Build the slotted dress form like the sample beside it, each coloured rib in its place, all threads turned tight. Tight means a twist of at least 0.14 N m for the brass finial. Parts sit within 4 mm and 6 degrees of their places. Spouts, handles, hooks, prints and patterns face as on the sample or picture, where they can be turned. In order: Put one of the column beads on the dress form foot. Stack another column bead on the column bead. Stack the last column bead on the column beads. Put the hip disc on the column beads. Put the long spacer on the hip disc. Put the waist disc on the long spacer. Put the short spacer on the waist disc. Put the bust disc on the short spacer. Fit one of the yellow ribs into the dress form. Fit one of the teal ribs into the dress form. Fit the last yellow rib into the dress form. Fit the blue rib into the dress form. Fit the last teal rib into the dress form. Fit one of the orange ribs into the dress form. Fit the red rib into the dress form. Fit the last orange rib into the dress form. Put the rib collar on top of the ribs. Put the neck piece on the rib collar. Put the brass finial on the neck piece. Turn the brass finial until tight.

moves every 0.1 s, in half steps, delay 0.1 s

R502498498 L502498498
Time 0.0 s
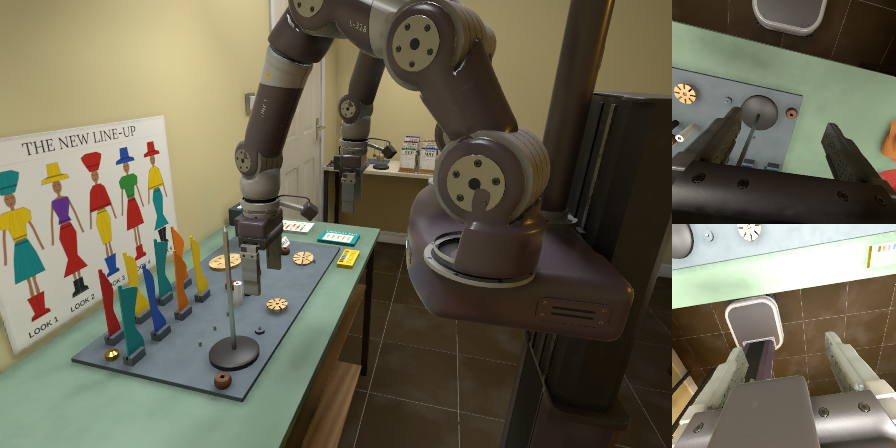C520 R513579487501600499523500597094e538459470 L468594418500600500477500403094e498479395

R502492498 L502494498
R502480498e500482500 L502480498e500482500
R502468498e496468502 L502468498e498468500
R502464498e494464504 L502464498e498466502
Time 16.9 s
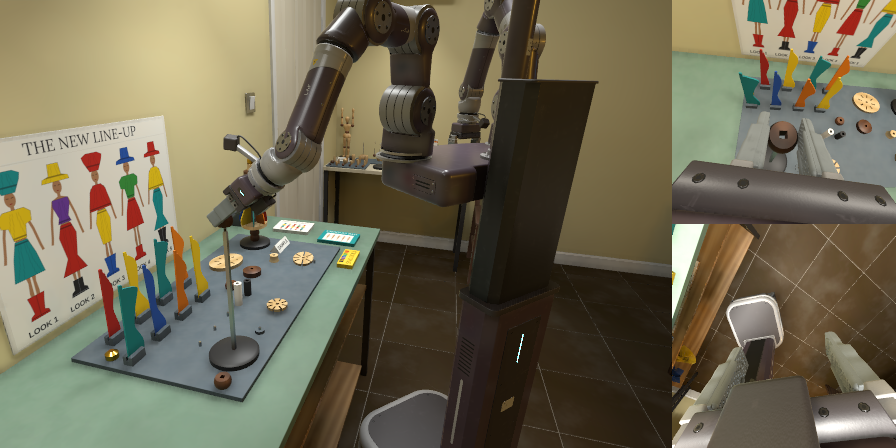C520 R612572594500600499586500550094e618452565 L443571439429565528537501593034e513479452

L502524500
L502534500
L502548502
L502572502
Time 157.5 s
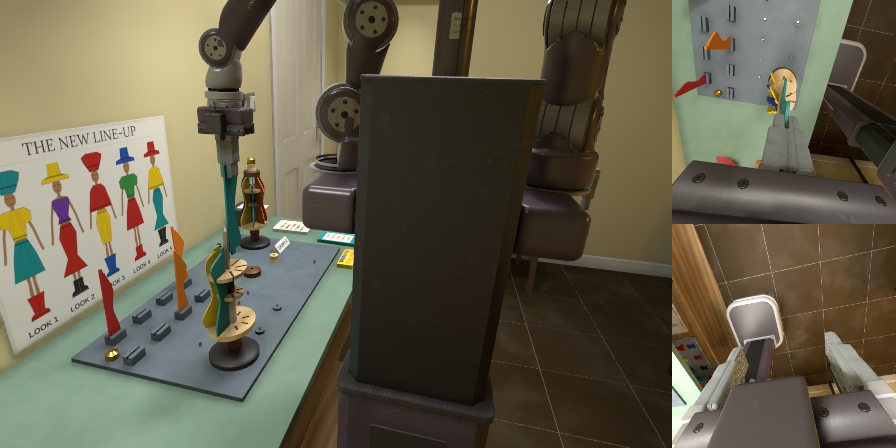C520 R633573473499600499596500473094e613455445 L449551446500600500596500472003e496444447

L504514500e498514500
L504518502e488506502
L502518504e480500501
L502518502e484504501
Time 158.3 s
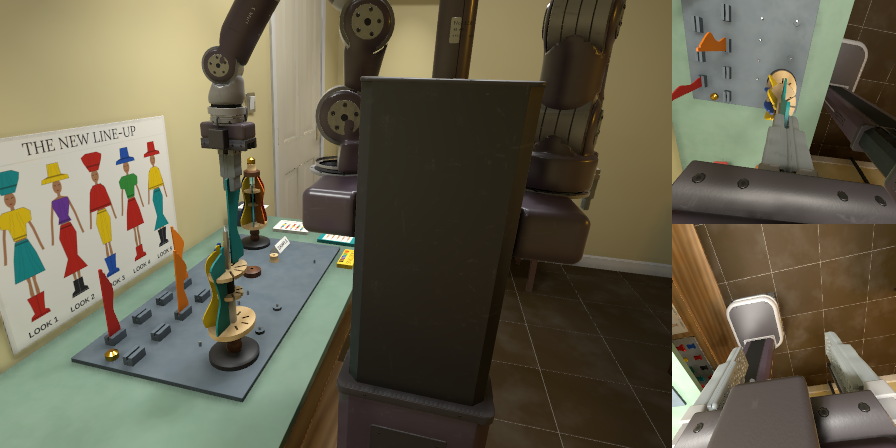C520 R633573473499600499596501473094e613456444 L449559447500600500596500471003e492447447

L500554500
L500550500
L500544500
L500550498500498500500
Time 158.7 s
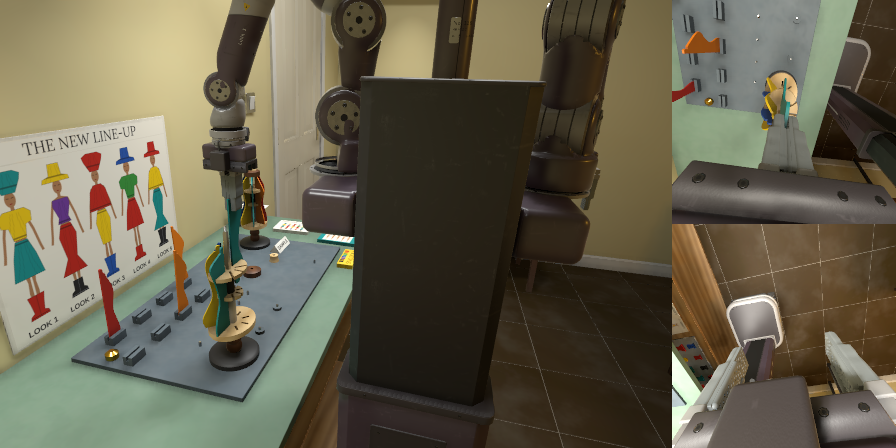C520 R633572473499600499596501473094e613456444 L449570447500600500595500470003e482451447

L500560498500496500500
L500566498500496502500
L500564500500496502500
L500550500
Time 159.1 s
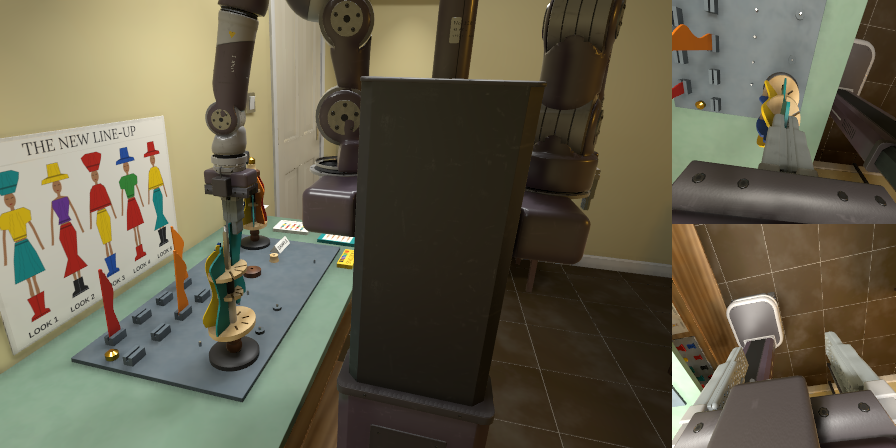C520 R633573473499600499596501473094e613456444 L449583447500600500596500472003e471458447

L502534500
L502522498
L502516498
L502510500
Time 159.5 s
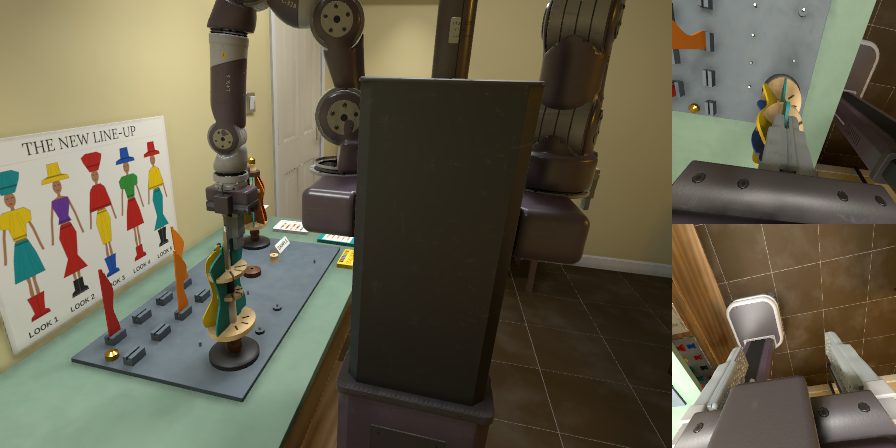C520 R633572473499600499596500473094e613456444 L449590446500600500596500473003e463465447

hold
hold
hold
L500500500500500500510
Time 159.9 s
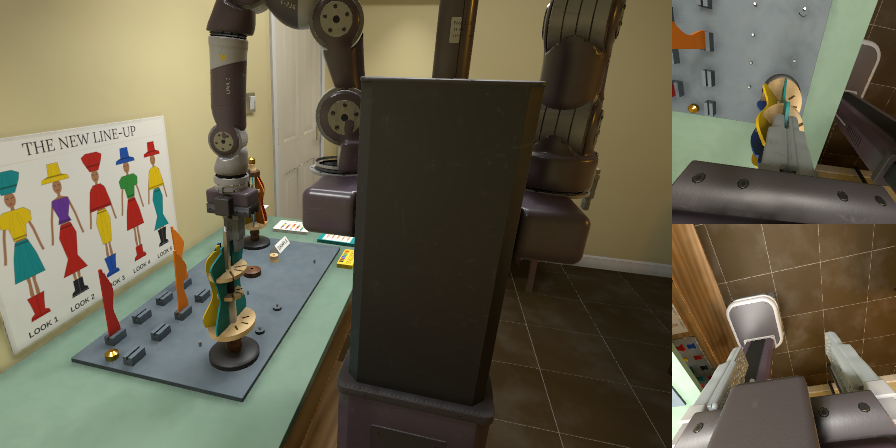C520 R633573473499600499596500473094e613456444 L449591447500600500596500473003e462466447

L500500500500500500507
hold
hold
L502494500
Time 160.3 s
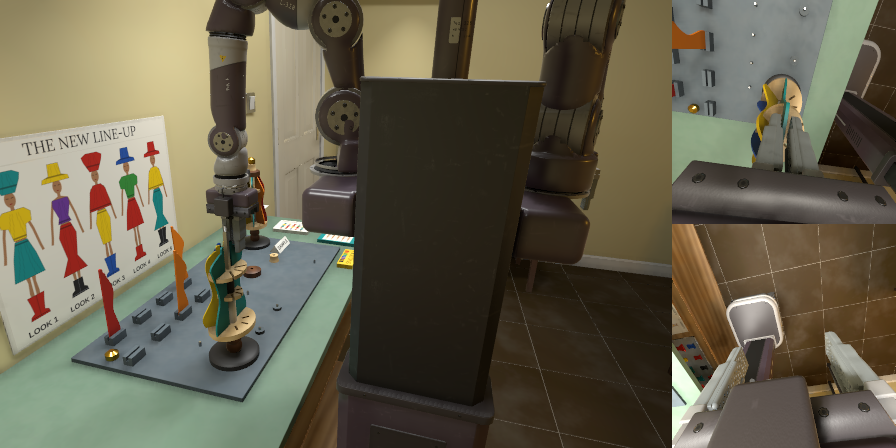C520 R633572473499600499596500473094e613456444 L449591447500600500596500473010e462466447

L502484500
L500468500
L500450500
L494444506
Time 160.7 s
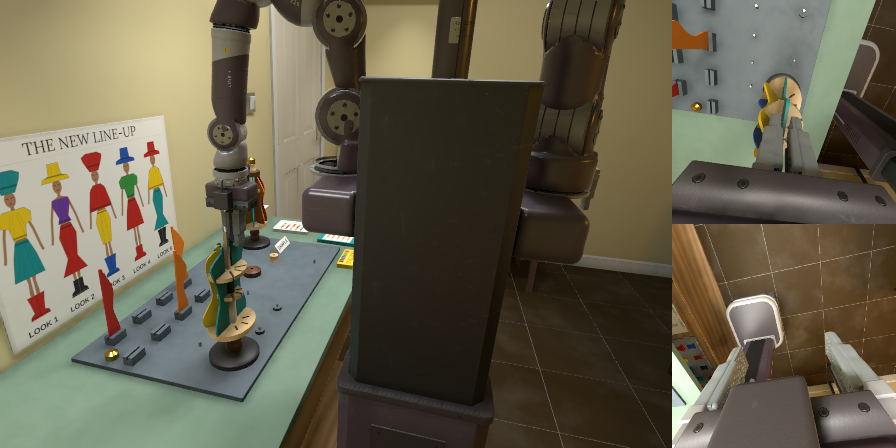C520 R633572473499600499596500473094e613456444 L449587447499600500596501473010e465463447

L477456515
L461478527
L445500538500500498500
L430516550
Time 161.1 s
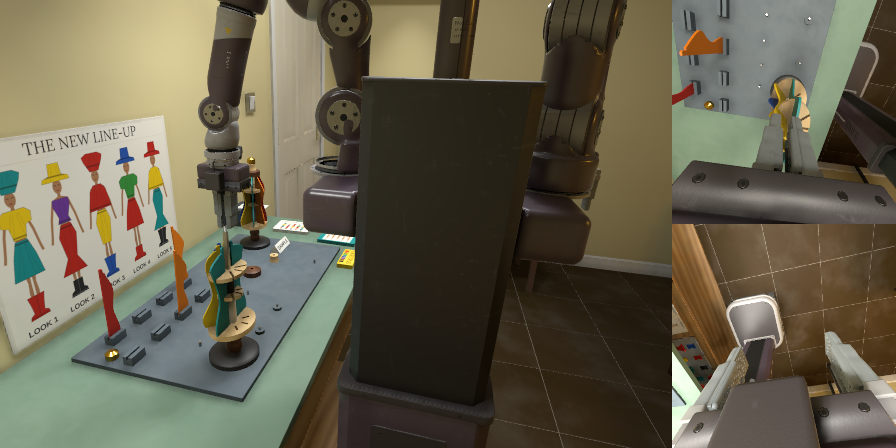C520 R633573473499600499596501473094e613456444 L443579451500600500596500473010e470458449

L418526559
L410532565500498500522
L408536567
L410540565502500502500
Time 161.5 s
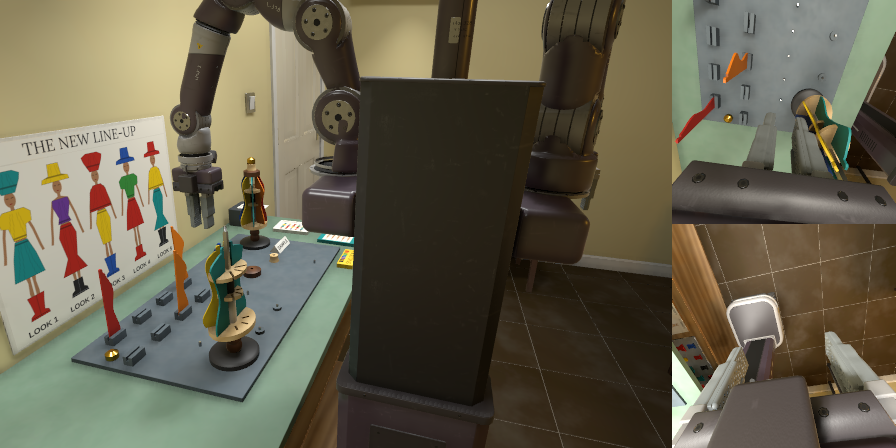C520 R633572473499600499596501473094e613456444 L425585463501600499596499474032e458465456

L420544559
L434544548
L449544536
L465540523
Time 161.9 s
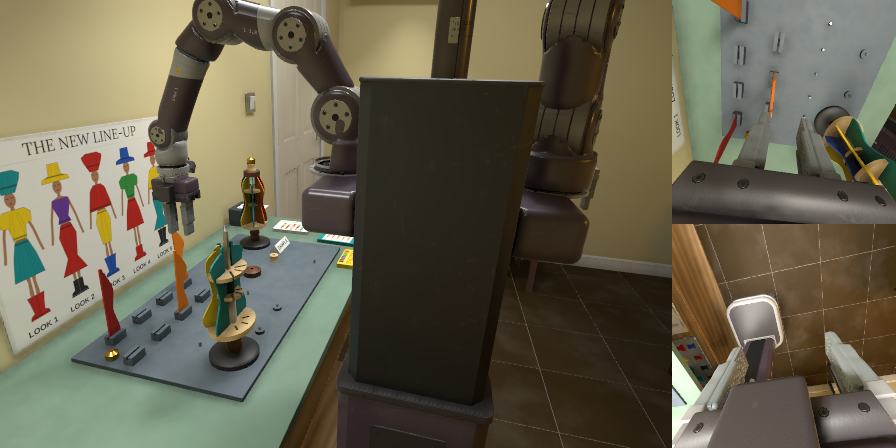C520 R633572473499600499596501473094e613456444 L408594474501600499596499473032e446478464

L484532511
L496520504
L500508500
hold
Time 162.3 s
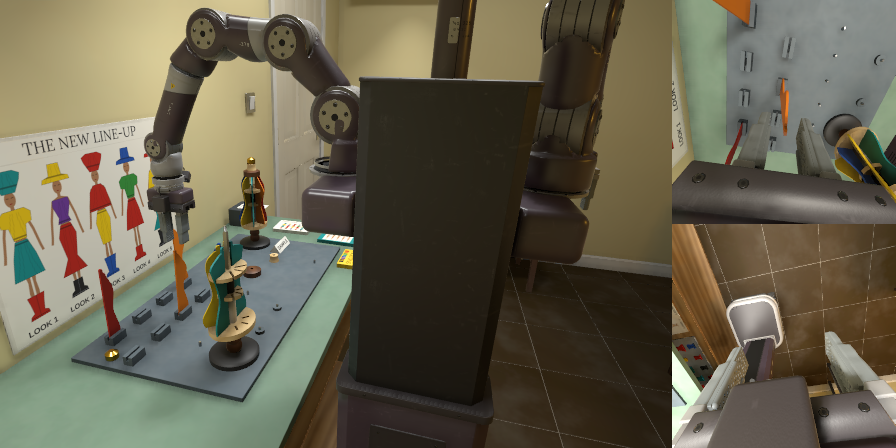C520 R633572473499600499596500473094e613456444 L405601477501600500596499473032e442486466

hold
L500510500
L498522498500498502500
L500534498
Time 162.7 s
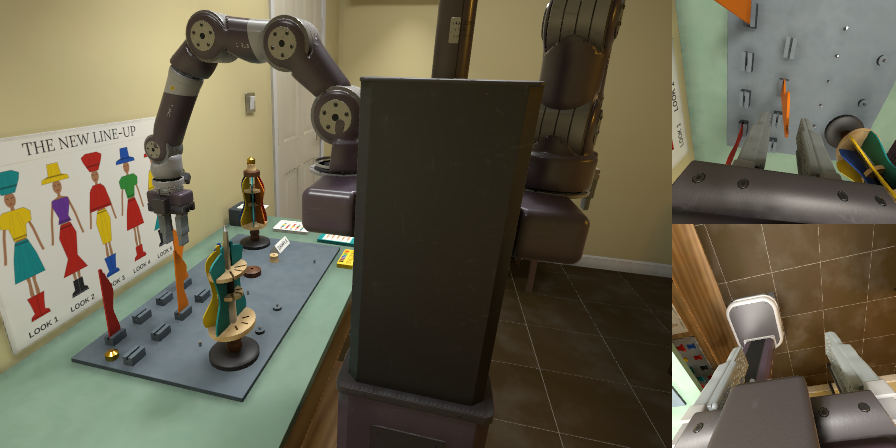C520 R633573473499600499596500473094e613456444 L404602477500600500596500474032e442487466

L502540498
L502536498
L502524498502500500468
L500512500
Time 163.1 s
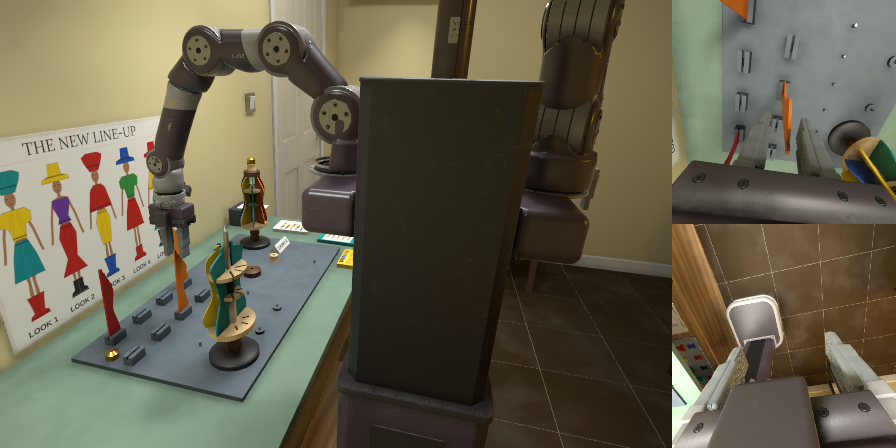C520 R633572473499600499596500473094e613456444 L404610477500600500597500474032e439493467

hold
hold
hold
hold
L502486500
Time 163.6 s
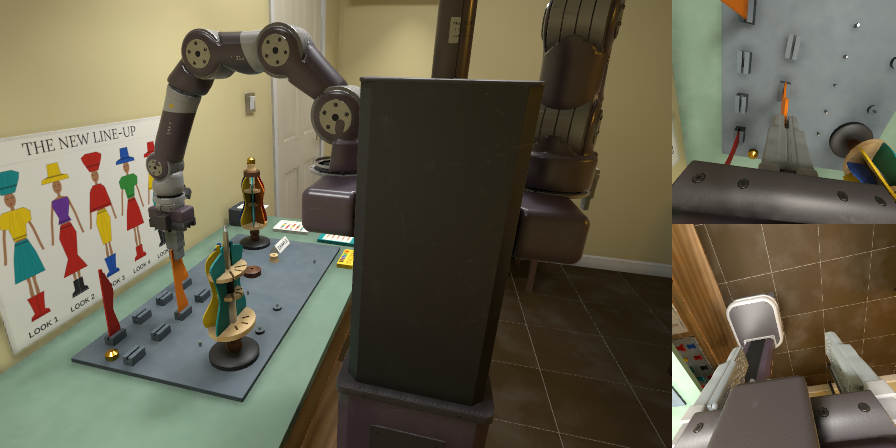C520 R633573473499600499596500473094e613456444 L404611477500600500597500474003e439495467

L504472498
L508456494500508500500
L514444490500518500500
L527436483500534500500
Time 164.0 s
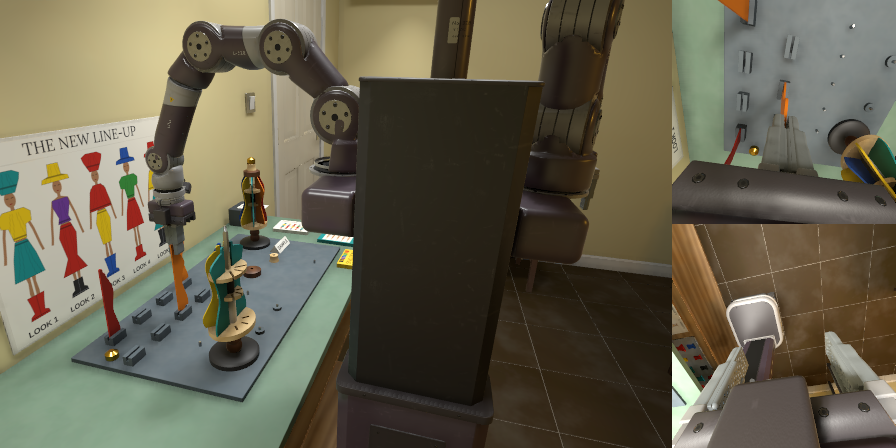C520 R633572473499600499596500473094e613456444 L405606476499600500596501472003e440490466

L537432477500548500500
L543428475498556498500
L547426476498560498500
L553420478500564498500
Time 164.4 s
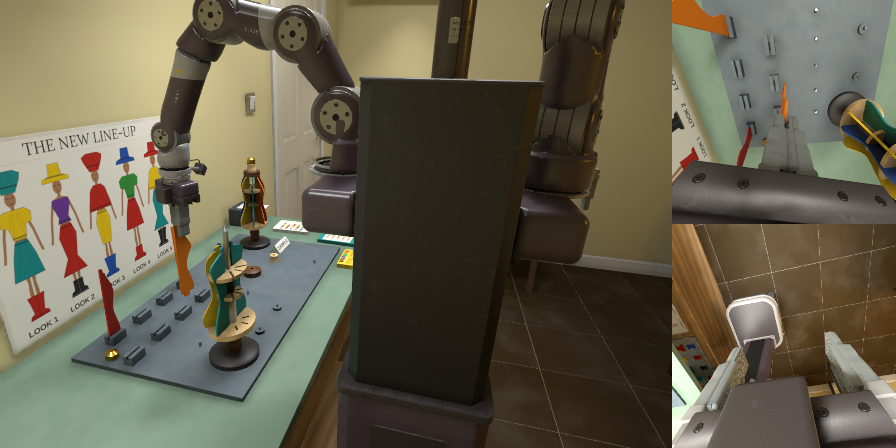C520 R633573473499600499596500473094e613456444 L411592472499600500582501443003e448477462

L561414478500570498500
L565410478498574498500
L567410478498574498500
L567416480500572498500
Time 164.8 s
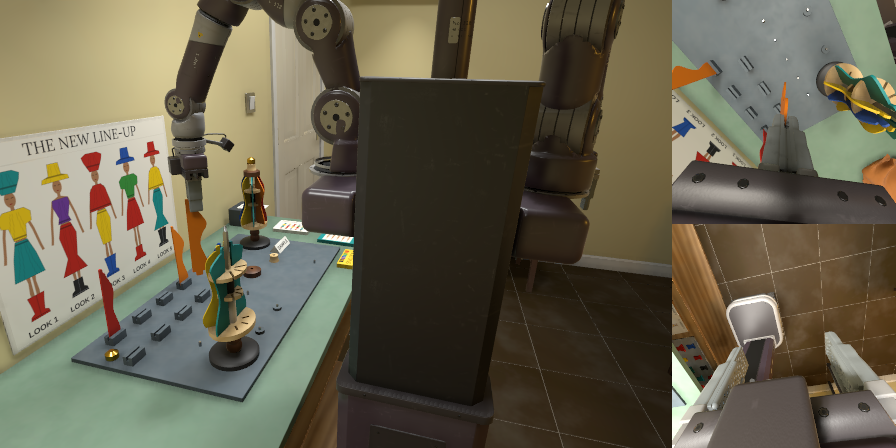C520 R633572473500600499596500473094e613456444 L423575468499600500545501411003e463461458

L567424480500568498500
L563432478498564498500
L557438474498560498500
L553446472498554498500
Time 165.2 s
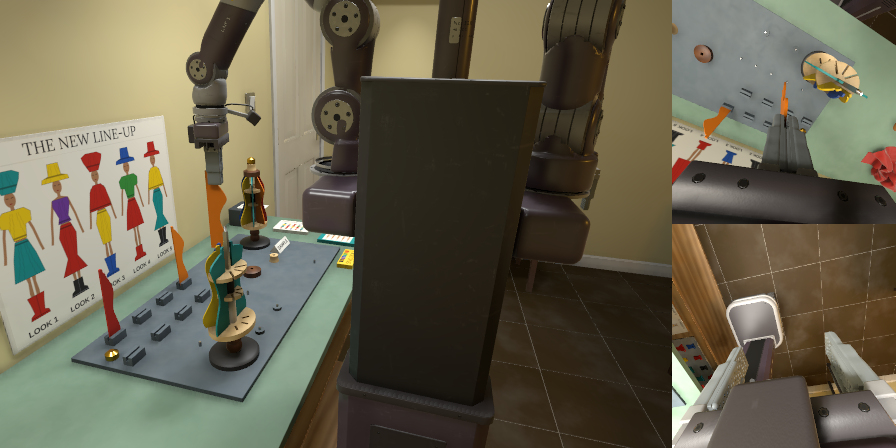C520 R633573473499600499596500473094e613456444 L437558464498600501496501400003e483450452

L549454470500550498500
L545460466500546498500
L539466461498544498500
L533474459498540498500
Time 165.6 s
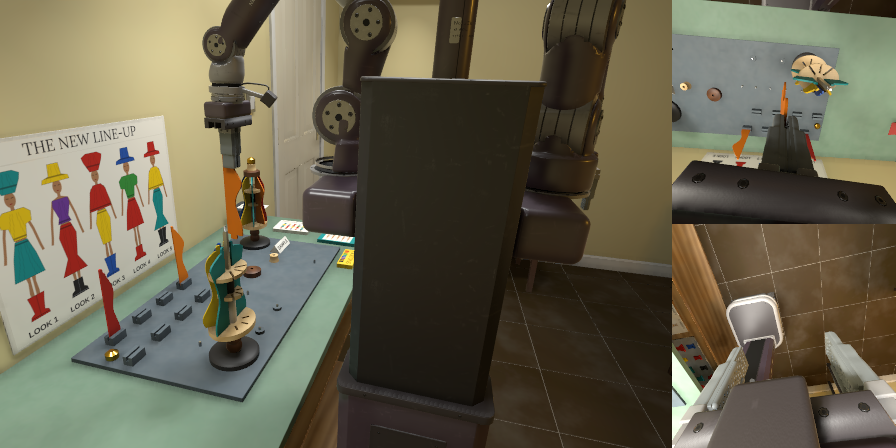C520 R633573473499600499596500473094e613456444 L448548458499600501460501408003e499445448

L527482459498538498500
L522488457498534500500
L516494455498532500500
L510500454498532500500
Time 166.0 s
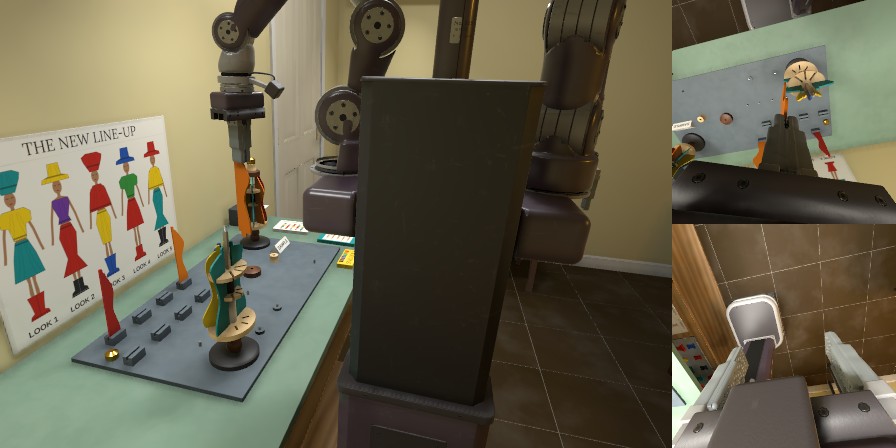C520 R633573473499600499596500473094e613456444 L454544449499600501436500423003e508443447

L504506454498532498500
L496512456500532500500
L491516458500530500500
L485522459498524500500
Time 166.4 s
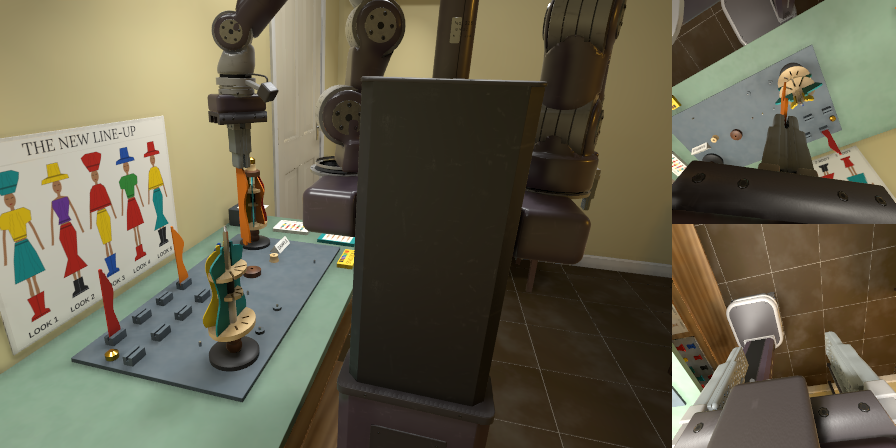C520 R633573473499600499596501473094e613456444 L456546440499600501420500440003e507443447

L481526461498518500500
L481524467
L485518475
L490510488
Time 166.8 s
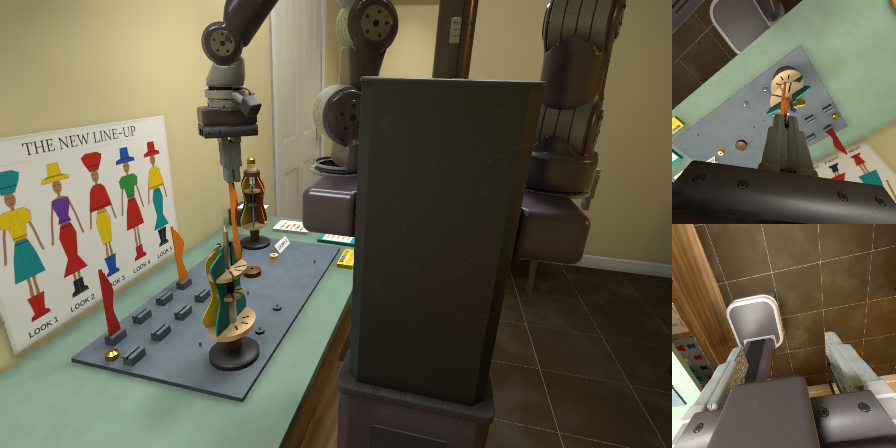C520 R633573473499600499596501473094e613456444 L453551432500600501413500451003e499444445

hold
hold
L500498500500502500500
hold
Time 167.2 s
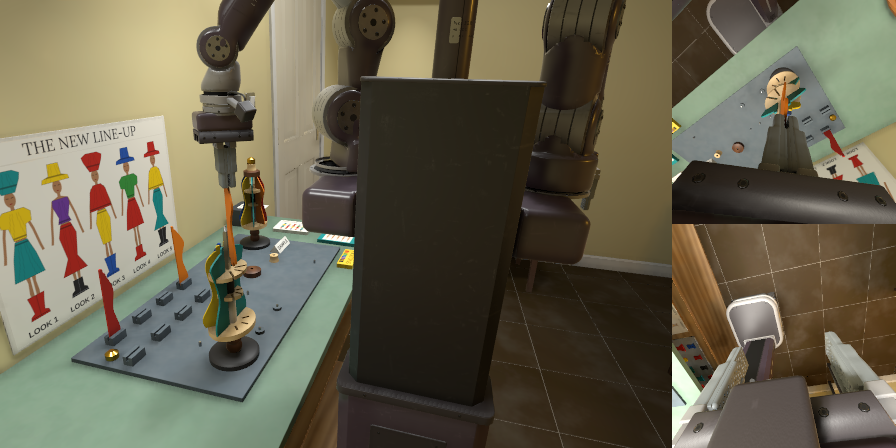C520 R633573473499600499596500473094e613456444 L451552430500600500413500451003e496444444

L500500500500500500500
hold
L500508498
L500516496
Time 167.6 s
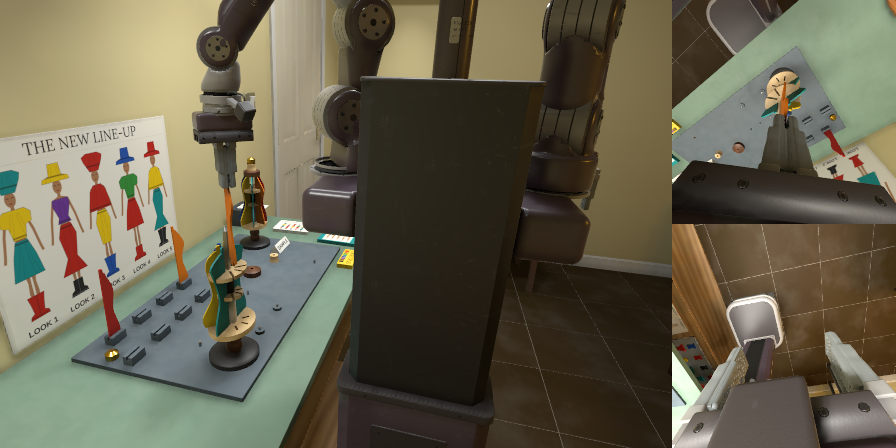C520 R633573473499600499596500473094e613456444 L451552430500600500412500452003e496444444

L500520494500500502500
L498518494e480502491
L500516496e480500491
L500516500e482502493
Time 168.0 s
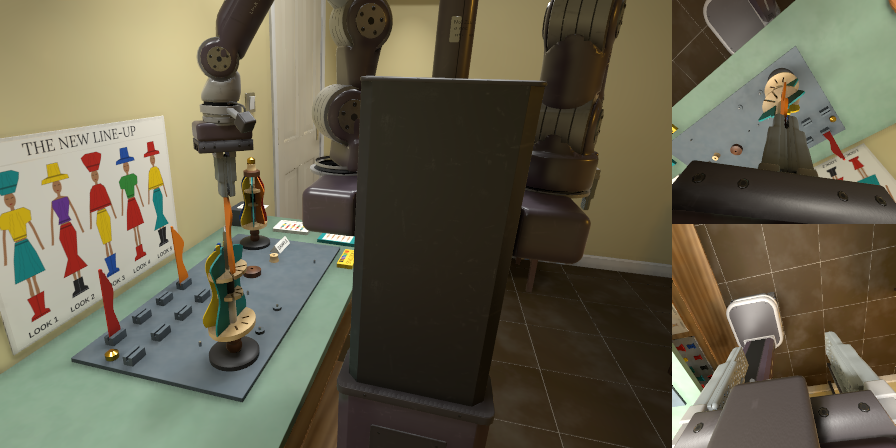C520 R633572473499600499596500473094e613455444 L451556429499600500412499452003e493445443

L500522500e480508493
L500530500500502500500e472512491
L500544500e460518487
L500554500e451522482
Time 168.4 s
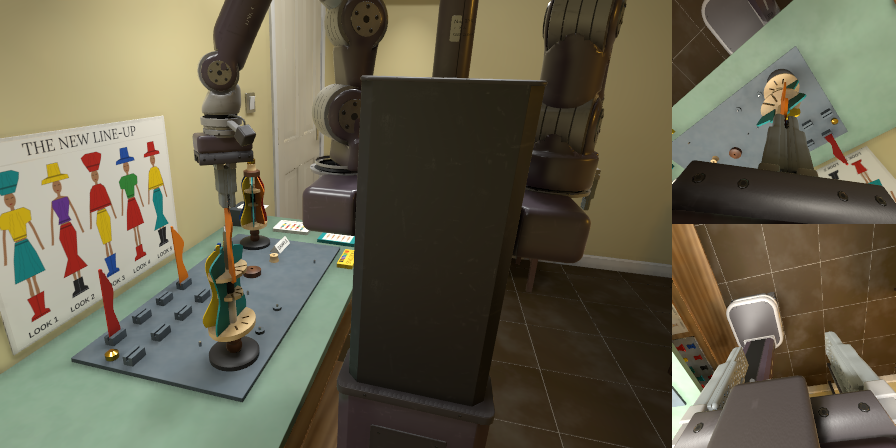C520 R633573473499600499596501473094e613455444 L451562429499600500412499452003e488446441

L502550500e453524484
L500544500e456522486
L502550502
L502560502500498502500
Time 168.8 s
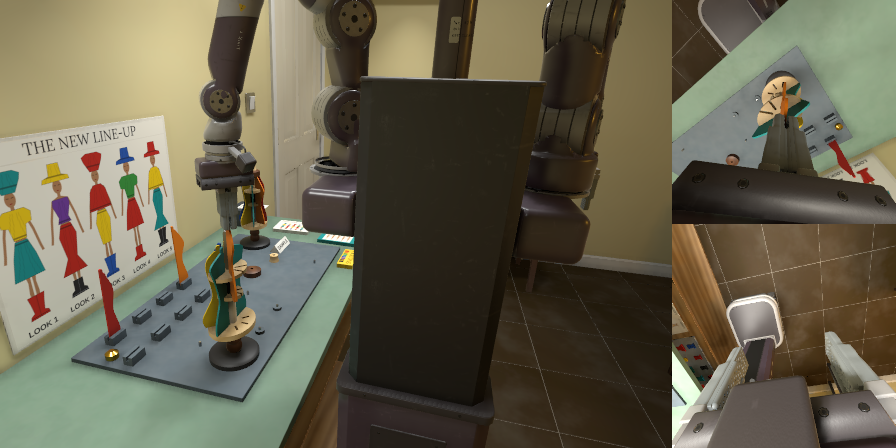C520 R633572473499600499596501473094e613456444 L451573429499600500412500452003e477451437

L500566502
L500564502500498500500
L500550502
L500534502
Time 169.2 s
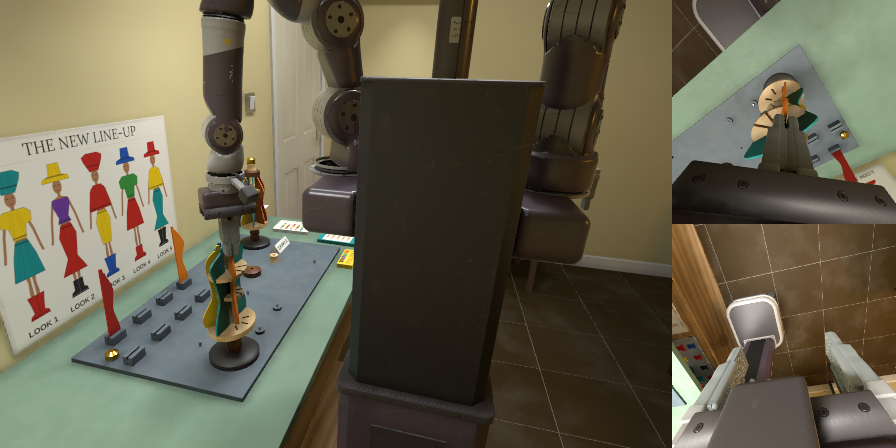C520 R633572473499600499596501473094e613456444 L451587429499600501413500451003e465461434

L502522500
L502516500
L502510500
hold
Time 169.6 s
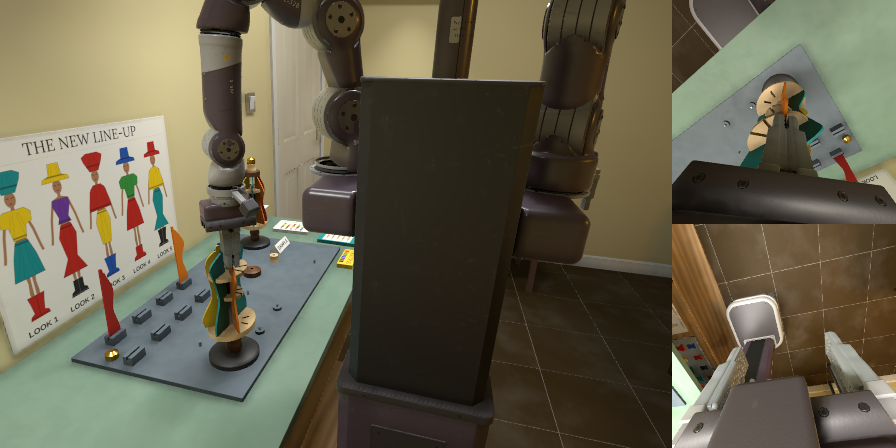C520 R633573473499600499596500473094e613456444 L450592429499600501413499451003e462466433

hold
hold
L500502502500500500510
L502502500500500500507
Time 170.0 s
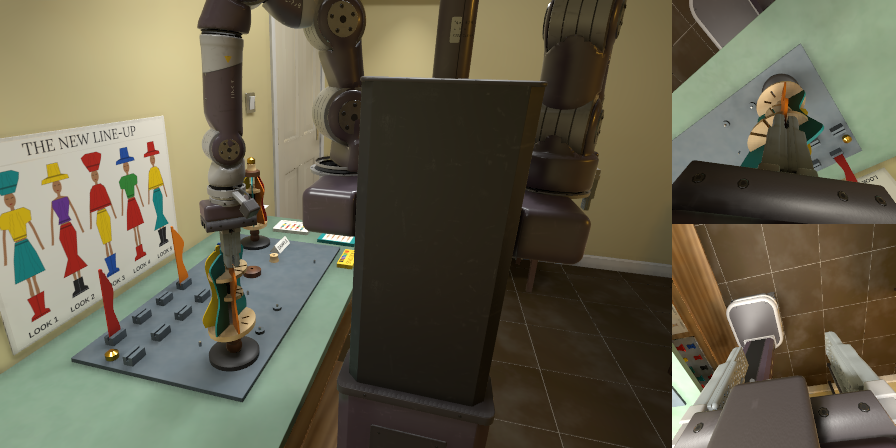C520 R633573473499600499596501473094e613456444 L451592429499600501413499451004e463467433

L502502500
hold
L500492502
L500480500
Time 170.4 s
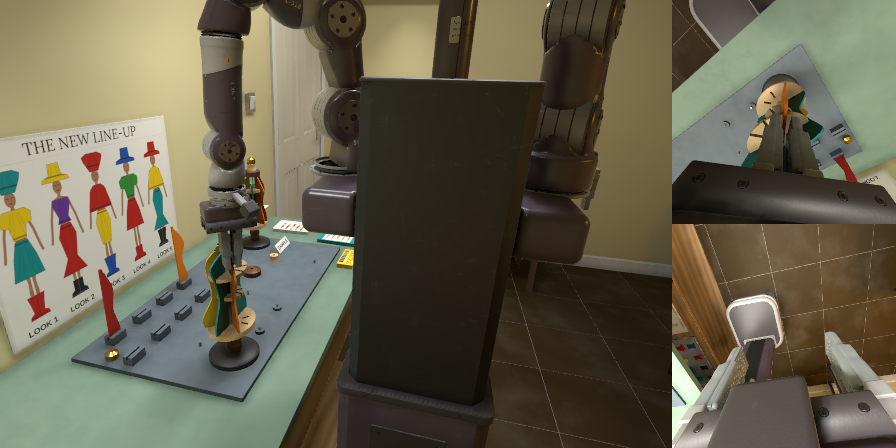C520 R633572473499600499596500473094e613456444 L451592429499600501413499451010e463467433

L500460500
L500440500500498500500
L496434498500492500500
L488442494500484500500
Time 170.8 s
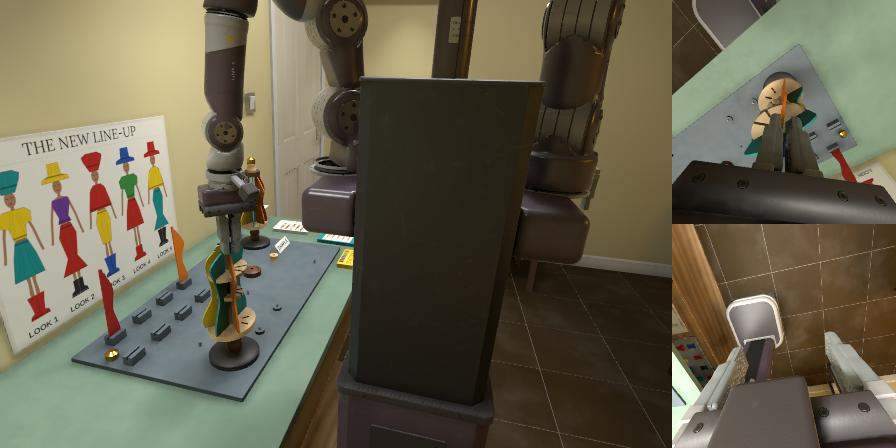C520 R633572473499600499596500473094e613456444 L450583429499600501413499450010e467460434

L478454491500476500500
L468466491500470500500
L458474493500466500500
L452480498500464498500
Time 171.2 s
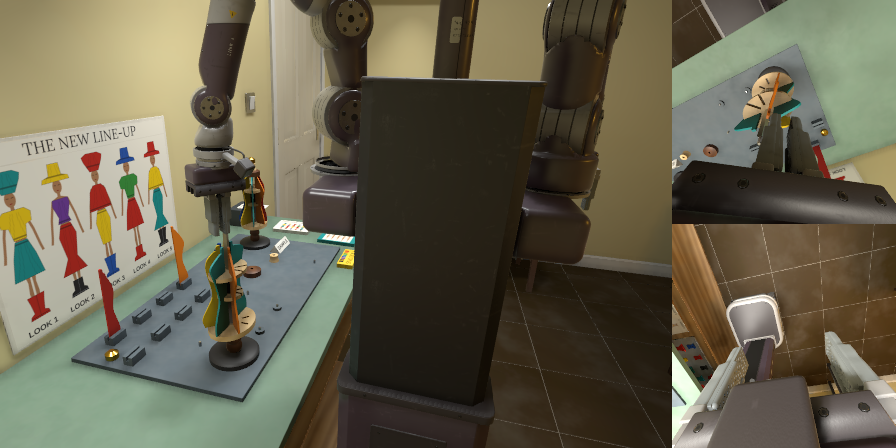C520 R633573473499600499596501473094e613456444 L445574427498600500424499435010e473454436

L446484504500462498500
L442488508500458500500
L438492512500456502500
L431496518500452502500
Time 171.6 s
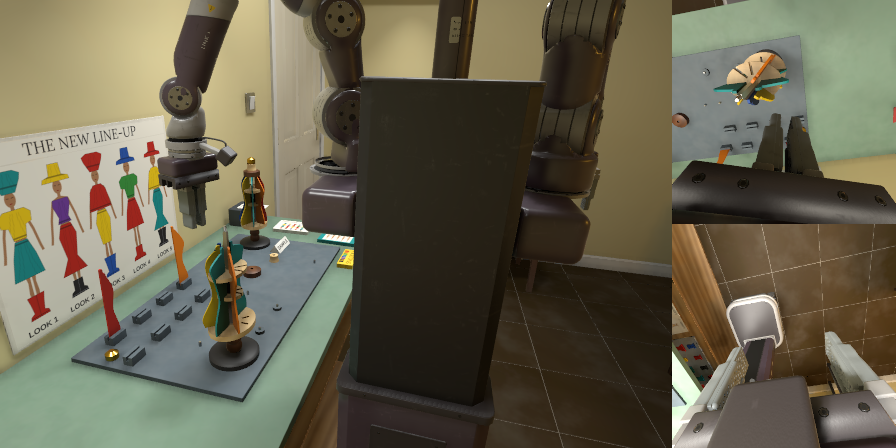C520 R633572473499600499596501473094e613456444 L433571428499600500447500415010e469454437

L429500522500448500522
L427504523500446500500
L425508525500446500500
L421512529500442502500
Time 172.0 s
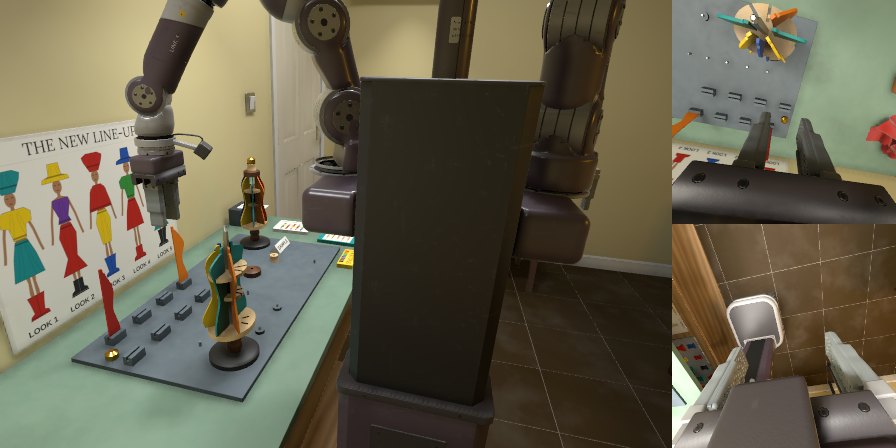C520 R633572473499600499596501473094e613456444 L418571432500600499482499402032e461458439

L419516531500438502500
L421520531500438502500
L427522531500440502500
L435524530500444502500
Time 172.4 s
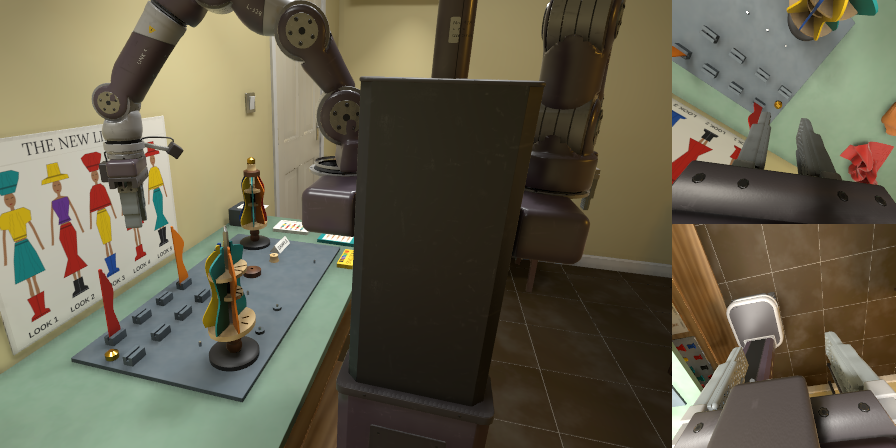C520 R633572473499600499596501473094e613456444 L400575439500600499527499404032e449467442

L441524526502450502500
L447526524502452502500
L451528522500454502500
L457528523500458502500
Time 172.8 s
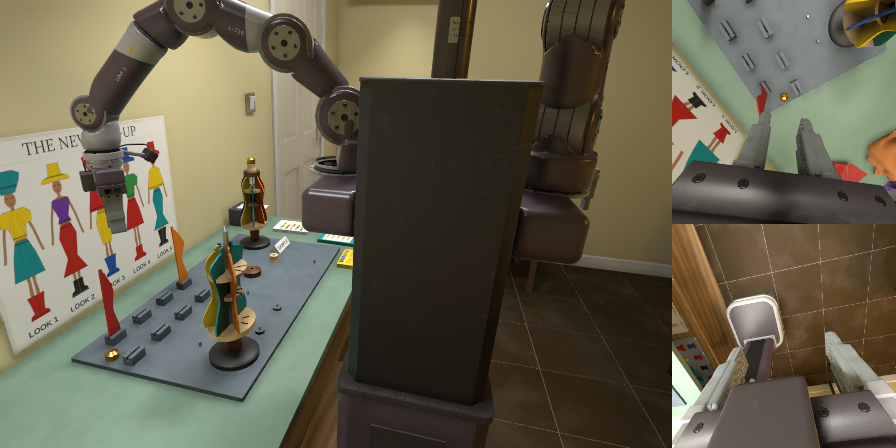C520 R633572473499600499596501473094e613456444 L387580444501600499561499420032e440477445

L461530521500460502500
L465534517500460502500
L467538515500462502500
L472540513500464504500
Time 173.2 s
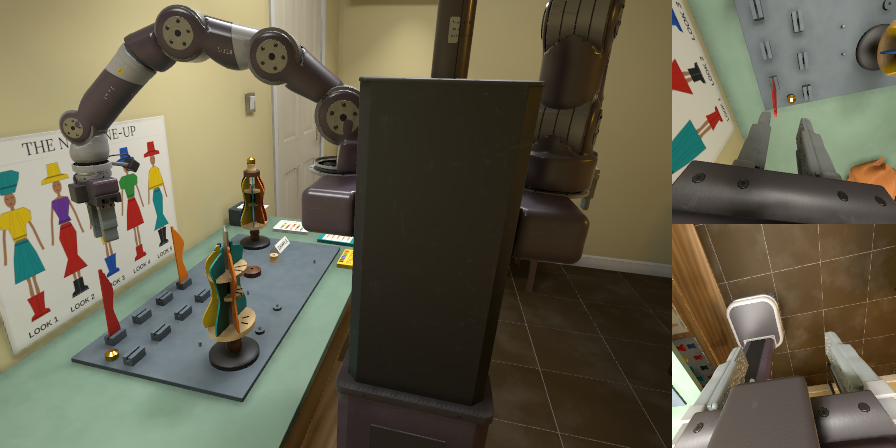C520 R633572473499600499596500473094e613456444 L379588448501600499582499442032e434487448

L480540509500466502500
L486540506502468502500
L492538504502470502500
L498532500500474502500
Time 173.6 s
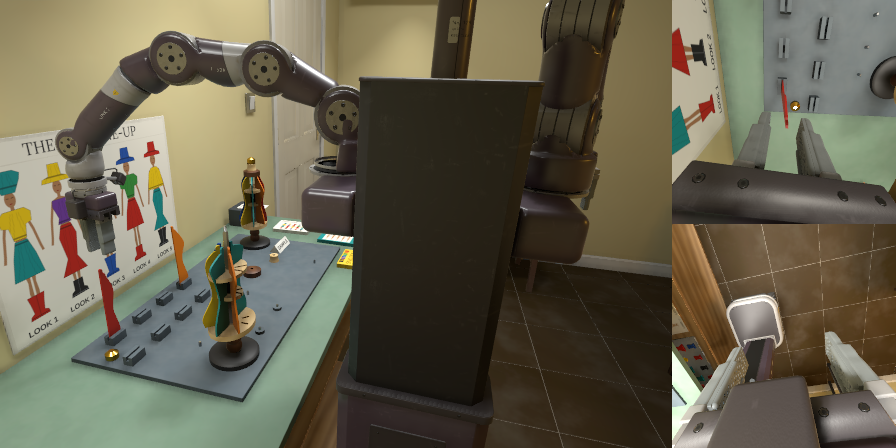C520 R633572473499600499596500473094e613456444 L374597450500600500593500464032e430497449

L502522500500484502500
L502508500500494502500
hold
hold
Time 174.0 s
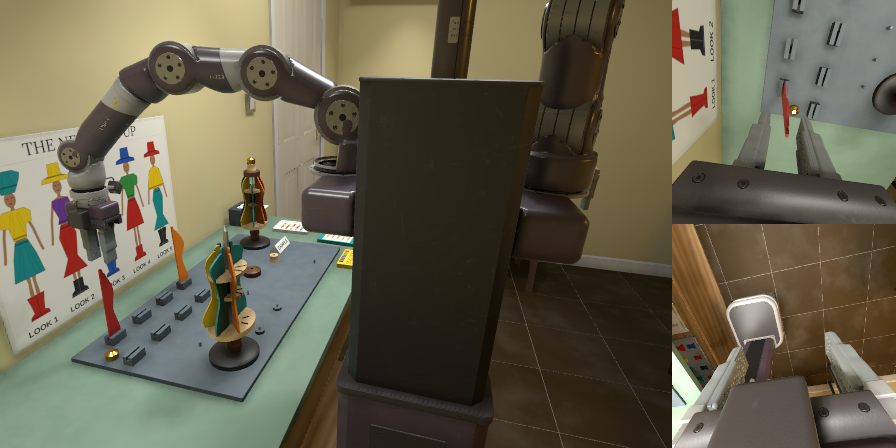C520 R633572473499600499596500473094e613456444 L374601450500600500597500474032e429501449

hold
hold
L502508498500498500500
L502520496
L502534496500498500500
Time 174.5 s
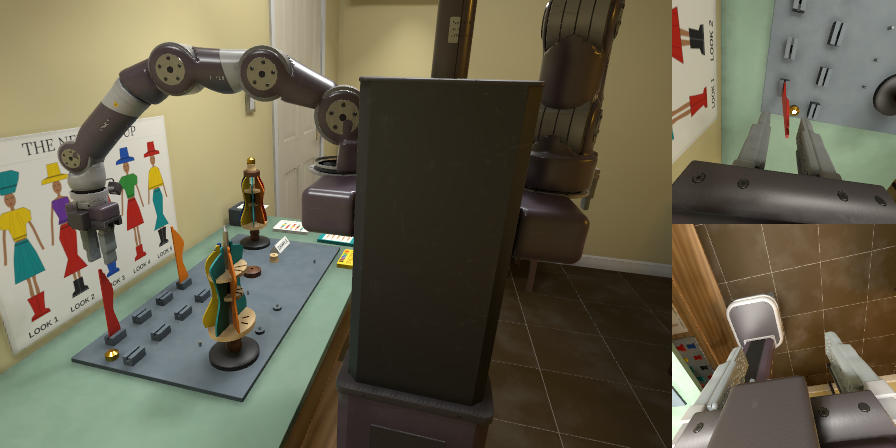C520 R633572473499600499596500473094e613456444 L374602450500600500597500474032e429502449

L502540498
Re500500498 L502536500e488528500
L502526500500500500468
L502514500
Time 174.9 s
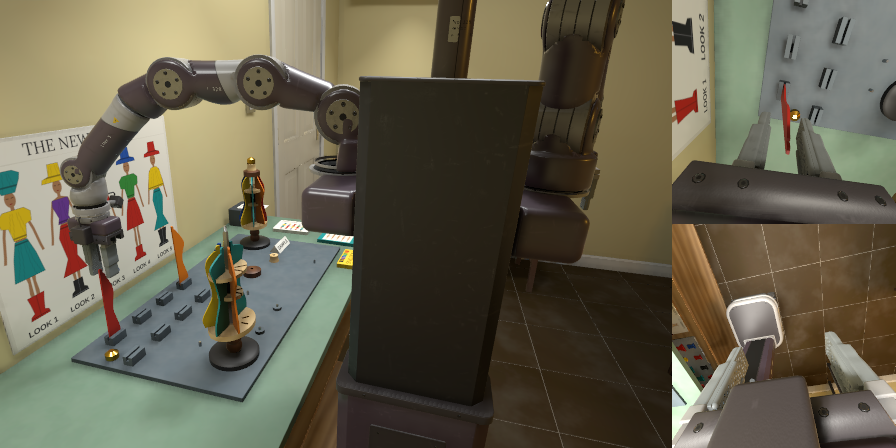C520 R633572473499600499596500473094e613456444 L374610450500600500597500475031e427508449

hold
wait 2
L502498500
hold
hold
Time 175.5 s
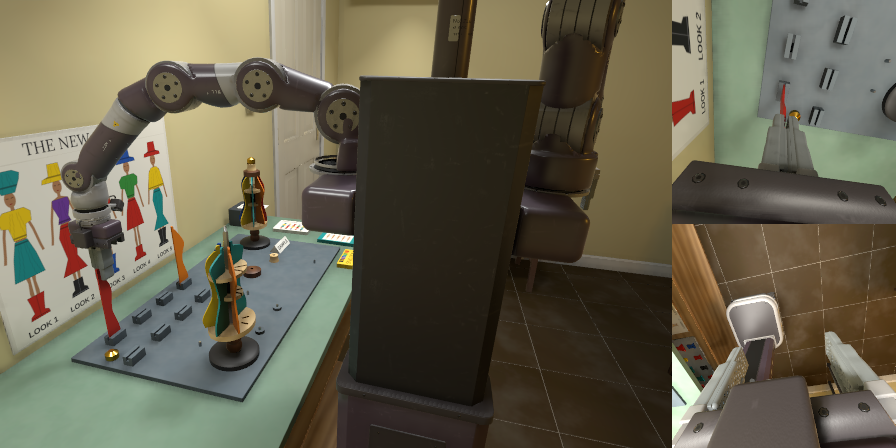C520 R633572473499600499596500473094e613456444 L374611450500600500597500475003e427509449

L502486500
L504472500
L510454496
L522442491
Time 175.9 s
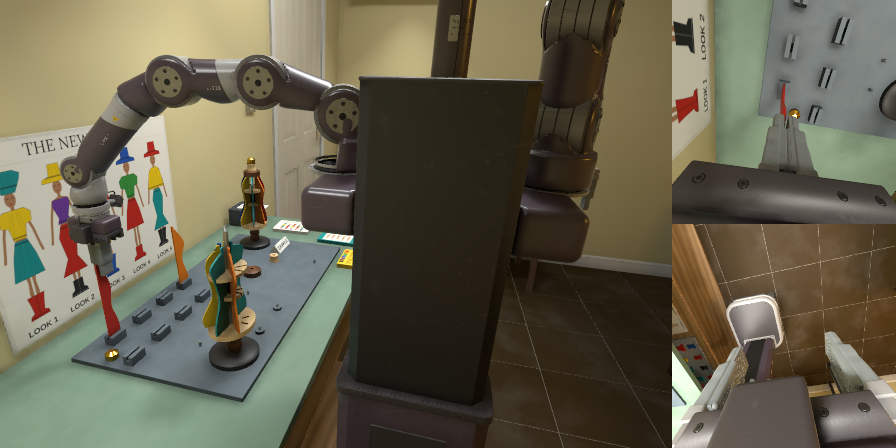C520 R633572473499600499596500473094e613456444 L374608450500600500597500475003e427507449

L539430483500502500500
L551426478500504498500
L551434478500510498500
L547444480500516498500
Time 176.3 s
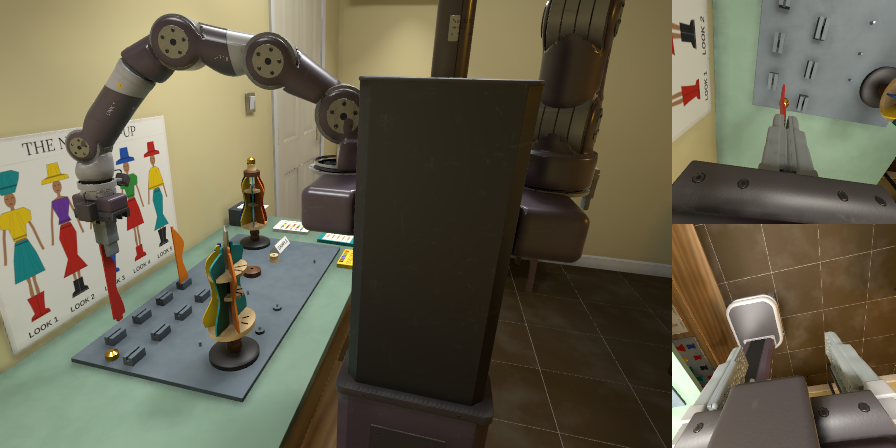C520 R633572473499600499596500473094e613456444 L382593446499600500596501473003e432491447

L551442478500526498500
L559432474500538498500
L569422468500550498500
L579416467500556498500
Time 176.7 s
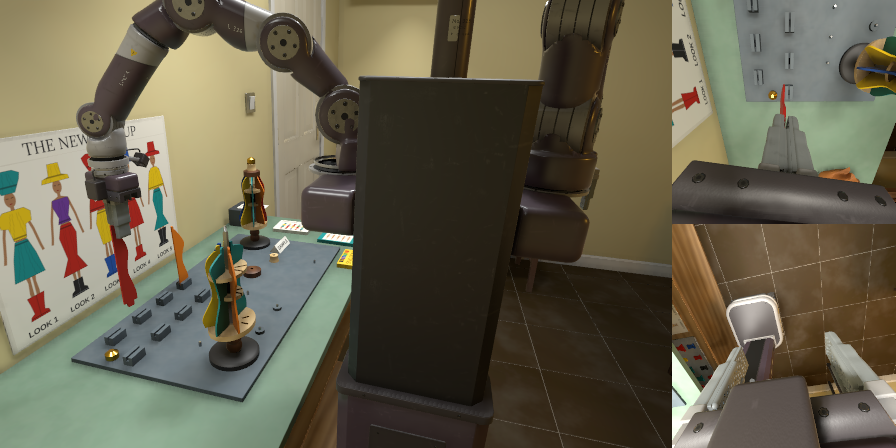C520 R633572473500600499596500473094e613456444 L393581441499600500588501452003e440476444

L587414465500560498500
L589414465498560498500
L587420469498556498500
L585426473500552496500
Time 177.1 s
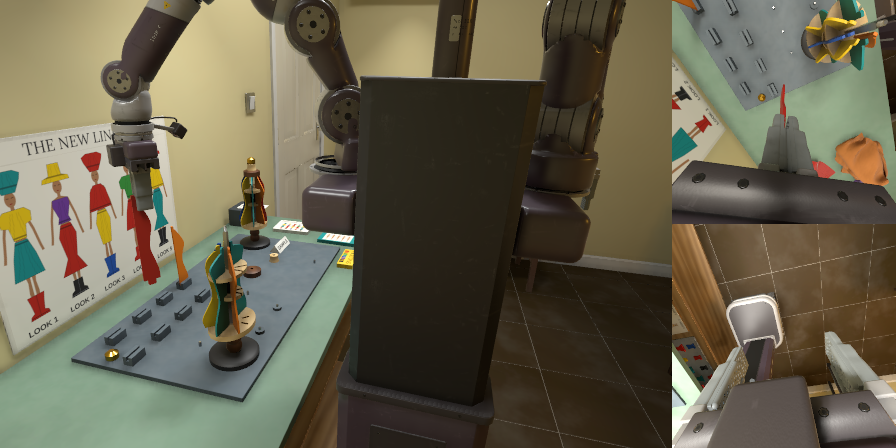C520 R633572473499600499596500473094e613456444 L411563434499600500560501420003e457458441

L585432477500548496500
L583438481500546498500
L585442487500544498500
L586444493500542498500
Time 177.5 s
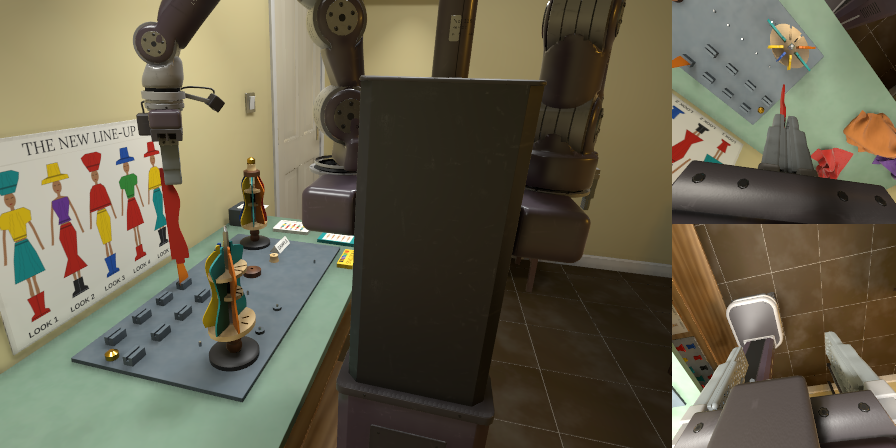C520 R633572473499600499596500473094e613456444 L429549430499600500529501404003e477447441

L584448499498540498500
L580454505498536498500
L572466513500532496500
L561480516500528496500
